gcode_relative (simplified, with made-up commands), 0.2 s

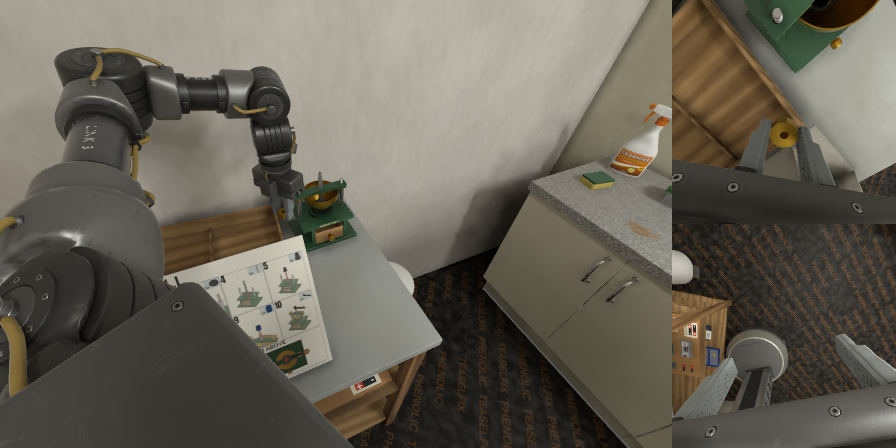R 515 -369 1165, 0 0 -100, 0 -100 0, 110. L 443 529 1017, -1 0 -100, 20 -98 0, 29. Base. Head 42 44. Camera 112 54 1519, 53 48 -69, 67 -74 0

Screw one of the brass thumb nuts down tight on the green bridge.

T1 G91 G1 X0.5 Y0.9 Z0.5
T2 G91 G1 X-1.0 Y1.0 Z-0.1 A0.0 B0.0 C0.0 S0.2
M100 (base) 0.0 0.0 -3.0
